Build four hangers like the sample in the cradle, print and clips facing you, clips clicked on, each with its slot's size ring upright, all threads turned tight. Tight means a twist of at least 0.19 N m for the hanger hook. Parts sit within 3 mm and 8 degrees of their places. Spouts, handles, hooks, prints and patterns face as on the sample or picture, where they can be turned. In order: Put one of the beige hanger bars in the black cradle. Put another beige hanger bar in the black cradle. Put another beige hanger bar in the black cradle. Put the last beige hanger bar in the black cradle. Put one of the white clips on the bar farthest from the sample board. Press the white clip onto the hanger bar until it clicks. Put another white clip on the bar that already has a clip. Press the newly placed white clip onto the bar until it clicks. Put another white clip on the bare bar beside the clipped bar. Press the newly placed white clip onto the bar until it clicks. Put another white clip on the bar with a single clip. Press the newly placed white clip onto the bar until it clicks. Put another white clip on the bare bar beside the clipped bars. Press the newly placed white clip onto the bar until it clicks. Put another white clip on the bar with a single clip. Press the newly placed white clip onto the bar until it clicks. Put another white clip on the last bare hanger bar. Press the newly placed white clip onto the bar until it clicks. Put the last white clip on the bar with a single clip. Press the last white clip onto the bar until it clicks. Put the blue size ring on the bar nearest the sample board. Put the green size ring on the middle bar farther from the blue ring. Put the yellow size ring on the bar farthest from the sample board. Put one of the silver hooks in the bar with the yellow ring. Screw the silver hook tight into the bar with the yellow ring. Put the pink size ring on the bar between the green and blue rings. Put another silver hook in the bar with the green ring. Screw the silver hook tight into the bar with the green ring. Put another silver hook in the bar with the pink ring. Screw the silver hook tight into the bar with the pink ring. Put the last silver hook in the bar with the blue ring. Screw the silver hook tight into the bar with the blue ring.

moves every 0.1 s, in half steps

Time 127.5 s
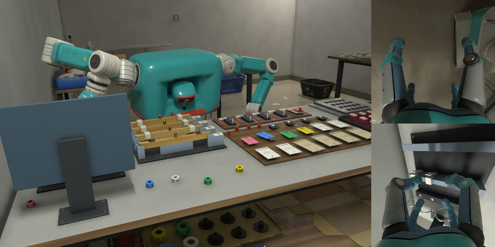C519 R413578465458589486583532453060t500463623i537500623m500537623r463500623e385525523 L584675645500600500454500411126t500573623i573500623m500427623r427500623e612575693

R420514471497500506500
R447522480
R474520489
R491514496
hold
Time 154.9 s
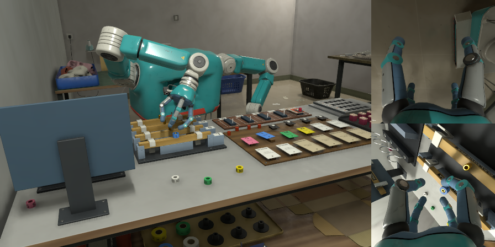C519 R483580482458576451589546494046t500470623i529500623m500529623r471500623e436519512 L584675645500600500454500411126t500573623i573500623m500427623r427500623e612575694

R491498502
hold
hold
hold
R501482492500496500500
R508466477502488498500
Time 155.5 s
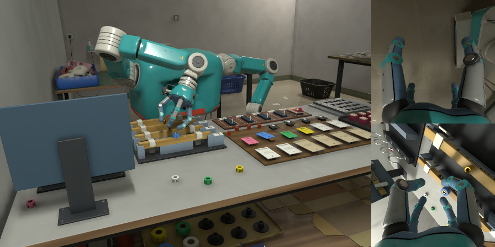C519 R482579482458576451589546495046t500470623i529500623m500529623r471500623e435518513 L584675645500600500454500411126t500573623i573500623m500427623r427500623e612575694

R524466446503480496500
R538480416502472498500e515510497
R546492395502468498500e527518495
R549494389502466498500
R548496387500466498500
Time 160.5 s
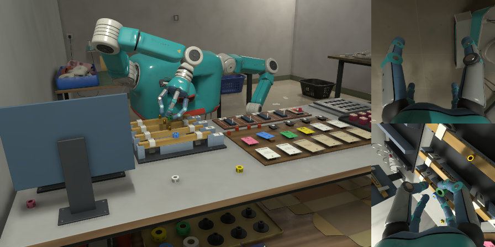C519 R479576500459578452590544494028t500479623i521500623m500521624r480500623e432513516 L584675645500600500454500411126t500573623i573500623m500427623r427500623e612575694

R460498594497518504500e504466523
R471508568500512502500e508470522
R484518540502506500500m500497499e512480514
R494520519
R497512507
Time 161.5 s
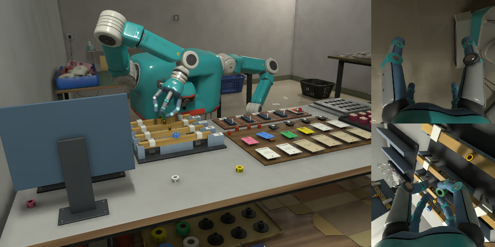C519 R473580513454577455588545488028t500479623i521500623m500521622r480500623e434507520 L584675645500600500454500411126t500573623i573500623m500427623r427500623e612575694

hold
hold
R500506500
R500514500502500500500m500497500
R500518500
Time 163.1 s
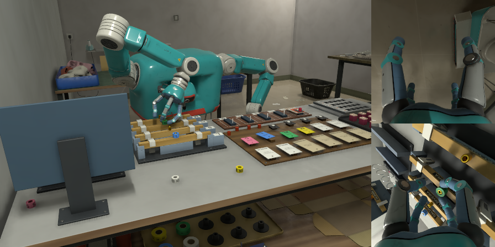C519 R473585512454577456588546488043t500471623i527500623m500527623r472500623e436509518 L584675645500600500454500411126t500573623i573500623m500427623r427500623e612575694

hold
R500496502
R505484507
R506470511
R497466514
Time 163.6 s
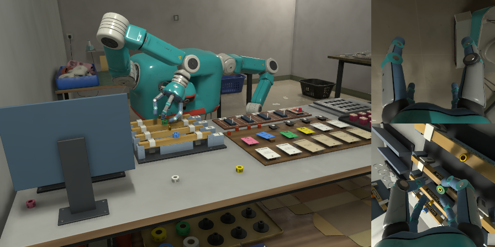C519 R474582514454577456588546488046t500470623i530500623m500529623r471500623e436508519 L584675645500600500454500411126t500573623i573500623m500427623r427500623e612575694

R487474514
R484486509
R487496504
R491500502
hold
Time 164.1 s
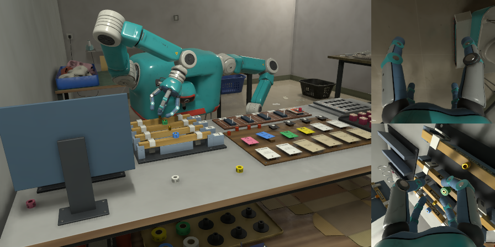C519 R471580515454577456588546489046t500470623i530500623m500529623r471500623e433506520 L584675645500600500454500411126t500573623i573500623m500427623r427500623e612575694

hold
hold
R505482493500496498500
R514468482502490498500
R534470458502484498500e495496503
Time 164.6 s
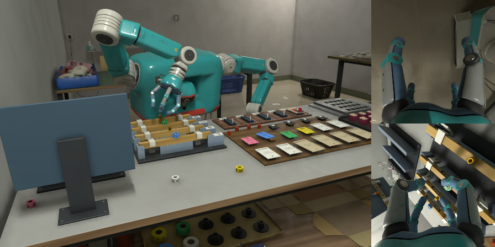C519 R473576513457578454589545493046t500470623i530500623m500529623r471500623e431506520 L584675645500600500454500411126t500573623i573500623m500427623r427500623e612575694

R556480431505476497500e509508496
R569490415505472497500e518518489
R572496410503470496500e527522487
R575498406500470498500
R576496408500470498500
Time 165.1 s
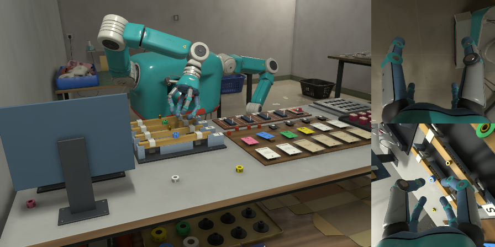C519 R493574489471581448589543517046t500470623i530500623m500529623r471500623e437510518 L584675645500600500454500411126t500573623i573500623m500427623r427500623e612575693

R576498408498470498500
R576498408498470498500e542530492
R576496408498470498500e546530494
R576496408496468497500e550536495
R576498408494468499500e558544497
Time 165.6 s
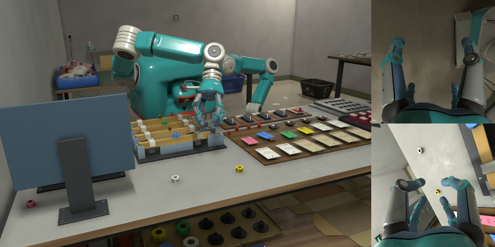C519 R513574464488580442581542541046t500470623i530500623m500529623r471500623e449519515 L584675645500600500454500411126t500573623i573500623m500427623r427500623e612575694

R574504410494470499500e563552500
R566524421494472499500
R555550435492472500500
R532570459492478500500
R514574482494484499500
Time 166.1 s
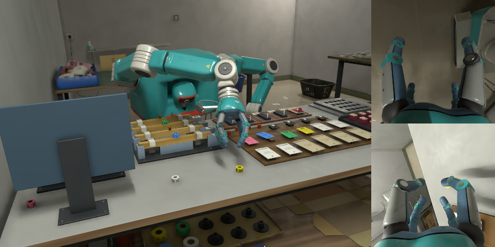C519 R527586447501577437570545556046t500470623i530500623m500529623r471500623e462534515 L584675645500600500454500411126t500573623i573500623m500427623r427500623e612575693

R501558492
R500536492
R501518494
hold
R498498502
hold
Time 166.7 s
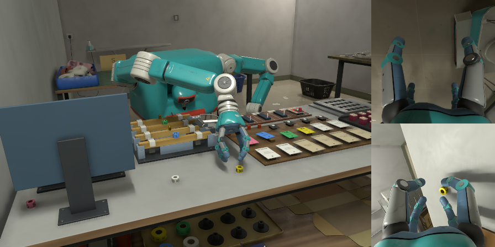C519 R527594446503577436569545557046t500470623i530500623m500529623r471500623e462540513 L584675645500600500454500411126t500573623i573500623m500427623r427500623e612575693

hold
hold
R512500500
R524506500
R523516496
R512522490500498500500
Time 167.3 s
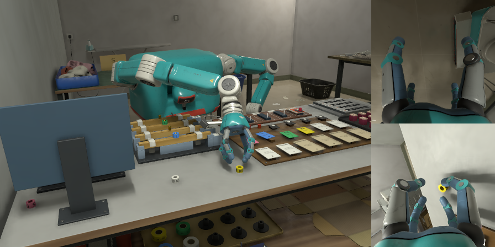C519 R531596445503577436569545557046t500470623i530500623m500529623r471500623e467543515 L584675645500600500454500411126t500573623i573500623m500427623r427500623e612575693

R504522491
R501514492t500505500i496500500m500496500r505500500
R501506496t500506500i495500500m500495500r506500500
R500502500t500506500i495500500m500495500
R500500502t500505500i495500500m500495500r505500500
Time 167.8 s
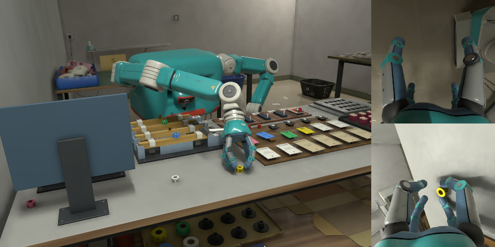C519 R532600443503577436568545558036t500476623i526500623m500525623r476500623e469547516 L584675645500600500454500411126t500573623i573500623m500427623r427500623e612575693

Ri495500500m500495500
Rt500508497i490500496m500490496r511500496
Rt500501500i498500500m500498500r501500500
hold
R500494502t500497501
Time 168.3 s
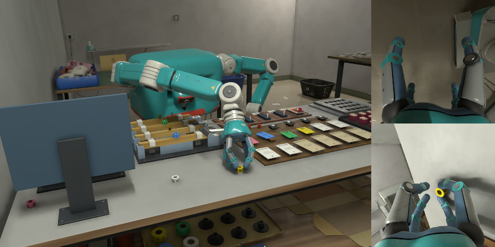C519 R531600444503577436568545558028t500481623i522500623m500522623r481500623e469547516 L584675645500600500454500411126t500573623i573500623m500427623r427500623e612575693

R499482508i498500500
R497466514500502500500e497472504
R499440516504510499500m500498500
R496422524509518498500
R473434548513530496500
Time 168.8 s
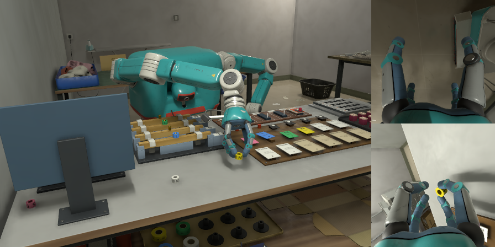C519 R531590447499579439572543554029t500479623i521500624m500522624r479500623e469541517 L584675645500600500454500411126t500573623i573500623m500427623r427500623e612575694

R448442572513542494500e454428493
R430460591513548494500i498500499m500497499
R424478600515550497500
R422482601513552496500
R420490603510552500500e451456499
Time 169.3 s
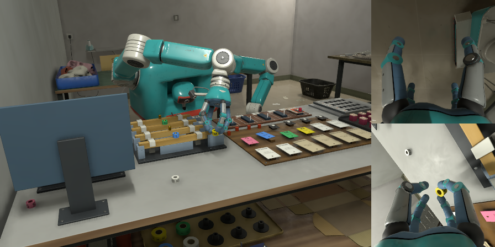C519 R514581470480586453591534524029t500479623i521500623m500521624r479500623e455525515 L584675645500600500454500411126t500573623i573500623m500427623r427500623e612575693

R422490603508554501500i497500499m500497498e458458504
R424488602505554505500e462466505
R422490601503552507500e464470506
R424490600500552508500e466472506
R424490602498552510500e470472509
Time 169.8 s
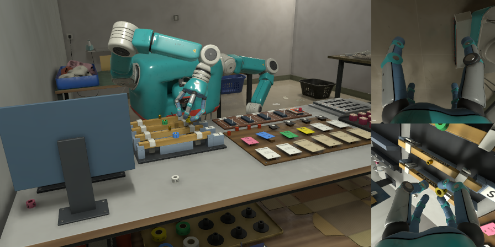C519 R493578497458585470591538481028t500479623i521500623m500521623r479500623e444515516 L584675645500600500454500411126t500573623i573500623m500427623r427500623e612575694

R424490604496552511500e476462518
R424490602493550513500e481454527
R424490600493548513500m500498500e481460525
R430496591493540513500e481472517
R441504576496530509500e484482511
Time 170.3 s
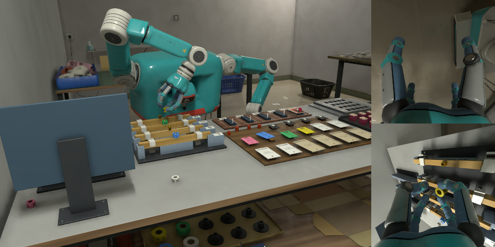C519 R473576523440578486570544444029t500479623i521500623m500521623r479500623e438505522 L584675645500600500454500411126t500573623i573500623m500427623r427500623e612575694

R461514554497516506500i497500499m500497499
R478522529500506502500
R492518511
R497508504
Rm500497499
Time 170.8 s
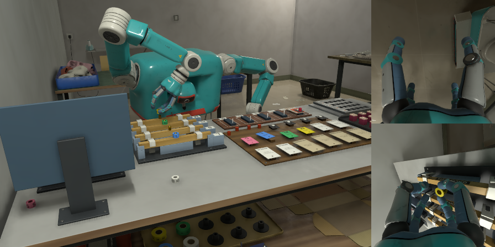C519 R467580530437577490565545438028t500479623i521500623m500521623r479500623e438505522 L584675645500600500454500411126t500573623i573500623m500427623r427500623e612575694

hold
Ri496500499
hold
hold
Ri497500499
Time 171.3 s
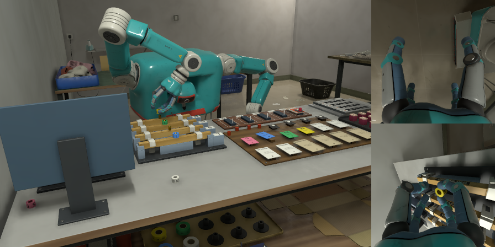C519 R467580530437577490565545438028t500479623i520500623m500521623r479500623e438505522 L584675645500600500454500411126t500573623i573500623m500427623r427500623e612575694

R500498500500504500500
R500500500500510500500m500496499
R500504500500514500500
R500508502500512500500
R500512502
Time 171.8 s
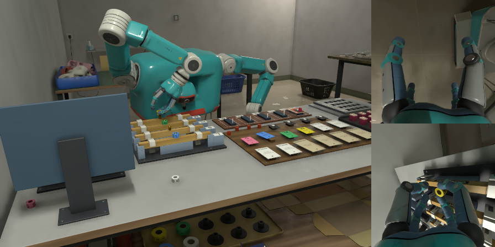C519 R467582531436577495559545433028t500479623i520500623m500521623r479500623e438506521 L584675645500600500454500411126t500573623i573500623m500427623r427500623e612575694

R500516502500502500500
R500516502
R500512502
R500506500
hold
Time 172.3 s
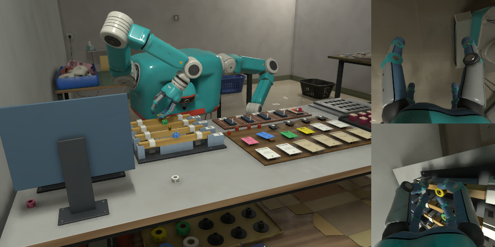C519 R467585531436577496559545433028t500479623i520500623m500521623r479500623e439508520 L584675645500600500454500411126t500573623i573500623m500427623r427500623e612575694

hold
hold
R500498502t500492500i506500499m500505499r492500500
R500500502i509500499m500507499
Rt500493500i509500499m500508499
Ri505500500m500506500
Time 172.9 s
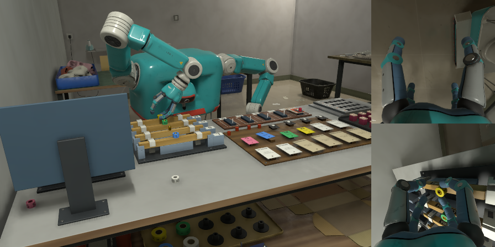C519 R467586531436577496559545433041t500472623i527500622m500526622r472500623e439508520 L584675645500600500454500411126t500573623i573500623m500427623r427500623e612575694

Rt500499500
R500496500i500500501m500501501
R506482501
R511468504
R506466511
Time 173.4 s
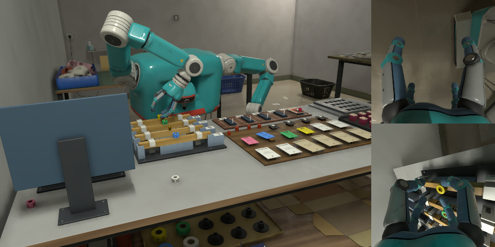C519 R468582531436577496559545433045t500471623i529500623m500529623r471500623e439507521 L584675645500600500454500411126t500573623i573500623m500427623r427500623e612575694

R497474518
R493486517
R492494513
R495498507
hold
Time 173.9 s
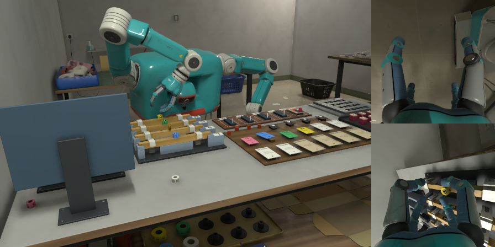C519 R467579534436577495559545433045t500471623i529500623m500529623r471500623e438505522 L584675645500600500454500411126t500573623i573500623m500427623r427500623e612575694

hold
hold
R485498483501500496500t500509500i491500500m500491500r506500500 L514482499t500495500i495500500m500505500r505500500
R471496462501498492500t500511500i490500500m500489500 L531462496
R453494436503496486500t500505500i494500500m500494500r506500500e416506490 L552438493t500495500i495500500m500505500r505500500
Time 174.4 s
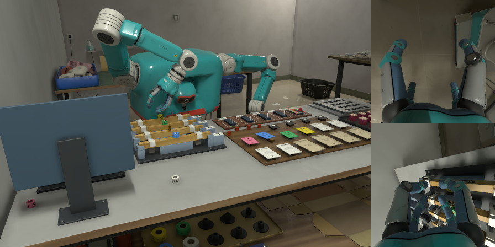C519 R463579529439579496561543434029t500479623i522500624m500522624r476500624e433505521 L588670645500600500454500411122t500568623i568500623m500432623r432500623e614569693

R441492416503494482500t500504500i495500500m500495500r506500500e393512494 L569420491t500496500i496500500m500504500r504500500
R431490404504492480500t500503499i495500498m500495498r505500498 L579404488t500497500i496500500m500504500r504500500
R426490397504492478500t500510496i486500494m500486494r513500494 L581394489t500498500i496500500m500504500r504500500
R426490395504492478500t500501500i499500500m500499500r502500500 L575388490t500497500i496500500m500504500r504500500
R426490395502492478500t500498501i503500502m500503502 L569382492i496500500m500504500r504500500
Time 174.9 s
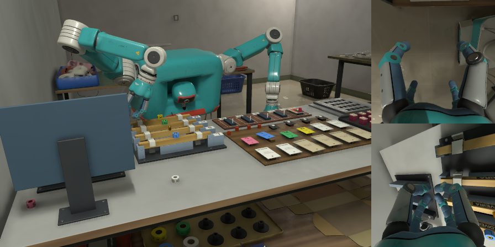C519 R445578502456590496573533440016t500484622i514500621m500514621r484500621e402512520 L609643642500600500454500411111t500563623i562500624m500438624r438500624e613532682

R426490397502492480500e421530518 L556378492t500497500i496500500m500504500r504500500
R428490397502492480500m500503501r498500501e437526519 L544372492t500497500i496500500m500504500r504500500e424386484
R428490397502492480500e450526515 L529370495t500497500i496500500m500504500r504500500e415410510
R427490399502492480500e464526509 L517368497500498500500t500497500i496500500m500504500r504500500e411430528
R434490408499492482500e477518504 L500380498t500497500i496500500m500504500r504500500e418450536
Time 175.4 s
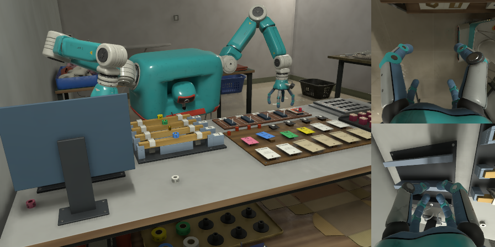C519 R426576474474597496581519445023t500482623i518500623m500518623r482500623e386520524 L618609640501600500455500411100t500558623i556500623m500444623r444500623e593503680

R442492418499492484500e490514500 L492394500t500497500i496500500m500504500r504500500e432478550
R447492425499492486500 L486402501t500496500i496500500m500504500r504500500e451514578
R449492427499492486500 L480404500t500496500i496500500m500504500r504500500e466544593
R449492427499494486500 L473408501t500496500i496500500m500504500r504500500e480556584
R449492427501494486500 L465416489t500497500i496500500m500505500r505500500e497554558
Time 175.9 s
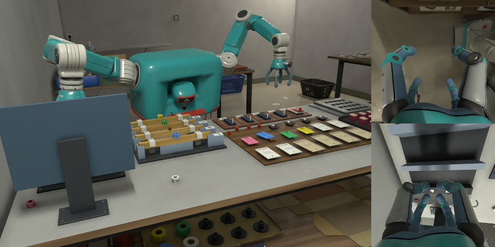C519 R412574453489599495586507450023t500482623i518500623m500518623r482500623e387523522 L613584640501600500455500411089t500552623i550500623m500450623r450500623e579507700

R450492428499494486500 L453424469t500497500i495500500r505500500e523548531
R450494430499494486500 L446434451t500497500i495500500m500505500r505500500e550546507
R456496439500496490500 L442452432t500496500i495500500m500505500r505500500e574534475
R465500449499496494500 L439470415i495500500m500505500r505500500e597526441
R476504465 L443484414t500496500i495500500m500505500r505500500e607534420
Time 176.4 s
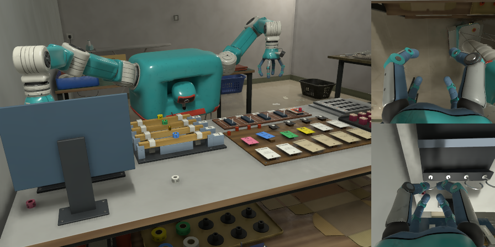C519 R402575437499600496589499454023t500482623i518500623m500518623r482500623e400530512 L598570623501600500455501411077t500548623i543500623m500457623r457500623e594518698

R487504483 L453492424t500496500i495500500m500505500r505500500e613558407
R494502497 L460496433t500496500i495500500m500505500r505500500
R498500500 L458496431t500495500i495500500m500505500r505500500e607596365
L452498420t500495500i495500500m500505500r505500500e580580344
L446494410t500495500i495500500m500505500r505500500e547548334
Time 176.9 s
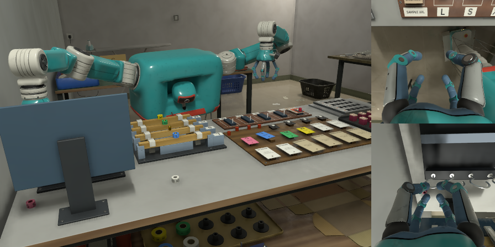C519 R401576436499600495589498455023t500482623i518500623m500518623r482500623e404533510 L586570603501600500455501411063t500540623i536500623m500464623r464500623e622538665

L451496424500500502500t500495500i494500500m500506500r506500500e520520373
L462496442t500495500i494500500m500506500r506500500e501494417
L476498467t500494500i494500500m500506500r506500500e496484458
L489498484t500494500i494500500m500506500r506500500e497490483
L497498495t500494500i494500500m500506500r506500500e498494498
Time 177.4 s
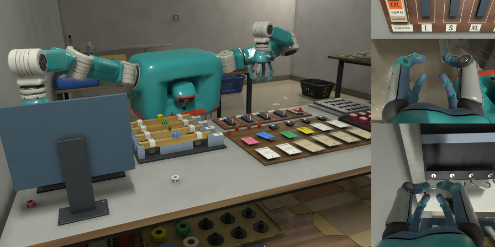C519 R401576436499600495589498454023t500482623i518500623m500518623r482500623e404533510 L579569592500600500455500411048t500533623i529500623m500471623r472500623e623538645

Lt500494500i494500500m500506500r506500500
Lt500494500i494500500m500506500r506500500
Lt500494500i494500500m500506500r506500500
Lt500494500i494500500m500506500r506500500
Lt500494500i494500500m500506500r506500500
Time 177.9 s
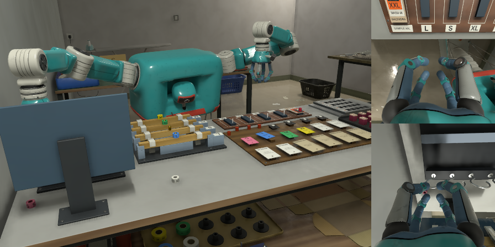C519 R401576436499600495589499454023t500482623i518500623m500518623r482500623e404533510 L579569591500600500455500411028t500522624i519500624m500481624r481500624e623538645

L499498504t500494500i494500500m500506500r506500500
Lt500494500i494500500m500506500r506500500
L499496504t500494499i494500499m500506499r506500499
Lt500494499i494500499m500506499r506500499
Lt500495500i494500500m500506500r506500500
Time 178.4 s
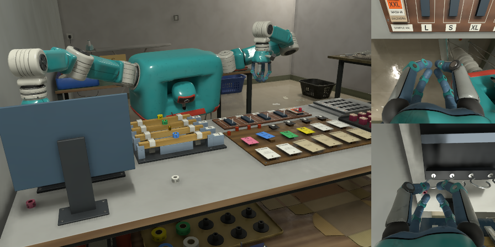C519 R401576436499600495589499454023t500482623i518500623m500518623r482500623e404533510 L579569592500600500455500411012t500514623i512500623m500488623r488500623e623538645

Lt500496500i495500500m500505500r505500500
Lt500496500i495500500m500505500r505500500
Lt500495500i494500499m500506499r506500499
R498502502 Lt500495500m500506499r505500499
R498522502 Lt500495500i495500499
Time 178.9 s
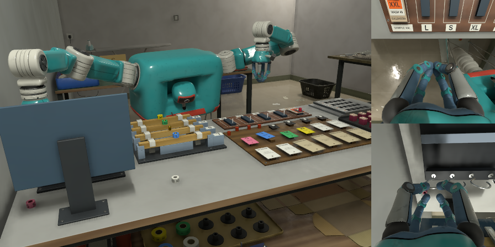C519 R401576436499600495589499454023t500482623i518500623m500518623r482500623e404533510 L579569592500600500455500411003t500509624i507500624m500492625r493500625e623538645

R498544502 Lt500497499i495500498m500506498r505500498
R498558502500498498500 L498498502t500494497i491500495m500510495r510500495
R498558502 Li490500495
R500546500 Lm500510495
R500530500t500505500i495500500m500495500r505500500
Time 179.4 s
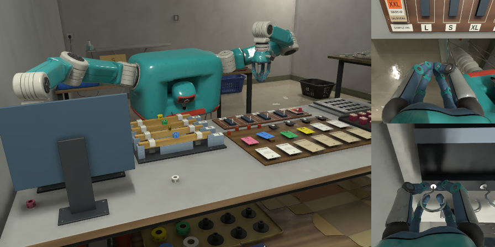C519 R401591436500600496589498455023t500482623i518500623m500518623r482500623e399537511 L579569592500600500455500411001t500508624i506500625m500493625r494500624e623538645

R500514502
Rt500505500i494500500m500495500r505500500
R500498502t500505500i494500500m500494500r505500500 Li491500495m500509495
Rt500505500i494500500m500495500r505500500
Rt500505500i494500500m500494500r505500500 Lt500495497i492500495
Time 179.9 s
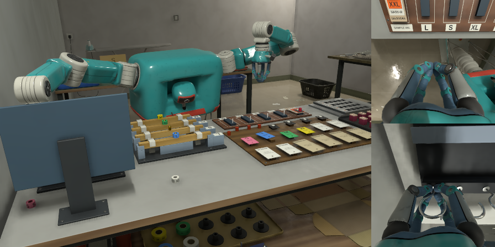C519 R401592436500600495589498455007t500490623i510500624m500511624r489500623e398538511 L579569592500600500455500411001t500508624i506500624m500493625r494500624e623538645

Rt500505500i494500499m500494499r506500499 Lr508500495
Rt500505500i494500499m500494499r506500499
Rt500505500m500494499r506500500 Li492500496r508500496
R500494502t500503498i494500497m500494497r505500497 L496498499m500508495
R500482502t500508494i487500492m500487492r512500492 L479496490495496503500
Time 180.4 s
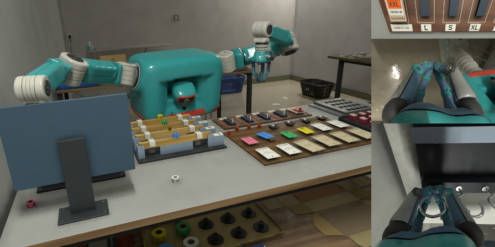C519 R401592436500600495589498455000t500494624i506500624m500507624r493500624e398538511 L578569592500600500455500411001t500508624i507500624m500493624r494500624e623538645

R498466502t500513491i480500486m500480486r519500486 L457496480493494507500
R499444504t500513491m500480486 L429494466488490512500m500508496
R504428511r519500487 L409494454485486517500i493500496
R520424536m500481487e472446531 L396494448482484519500r507500496
R535430564 L390494445482484521500t500496497
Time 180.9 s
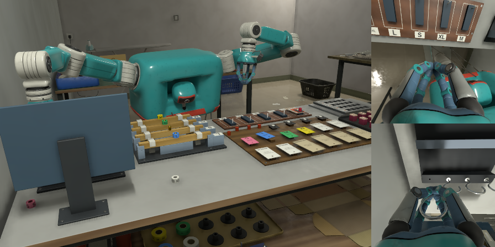C519 R403578439500600495589498455000t500495622i505500623m500506623r493500623e396530514 L559569581489599488465485408002t500508624i507500624m500493624r494500624e621538629

R548458580 L393492450484484521500
R557484586 L399492451484484519500
R568496592 L400494449484486521500m500508496r507500496
R575496600 L392494445483484523500
R578498606 L387494442485484526500
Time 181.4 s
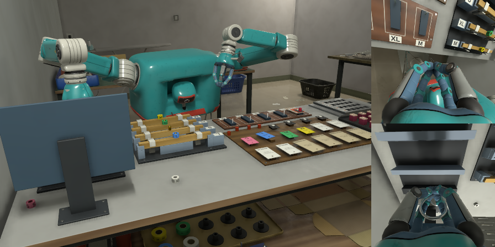C519 R421572465499600494589498455000t500495622i505500623m500506623r493500623e380524527 L527567565472591470485465408002t500508623i506500624m500493624r494500624e610537606

R578500606e477494524 L385496442485484526500e439498423
R578498606e486490518 L389508441485484526500m500507496e438506429
R580496607e496490509 L393522439485486526500
R578498606e504490503 L409538444485486528500
R578498606e513486496 L433552455487486526500i494500496
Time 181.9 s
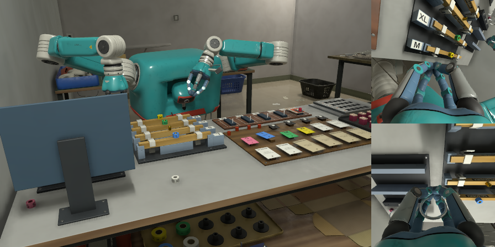C519 R441572493499600494589498455000t500495622i505500623m500506623r493500623e377522531 L499573549457578454507452412002t500508623i506500624m500492624r494500624e594541588

R578498606e524476492 L459550470490490522500r506500496
R578496606e535468488 L475540479493494517500
R576498606e545464486 L490524490494496509500
R576498606e558460484 L497512495
R569504596e562460483
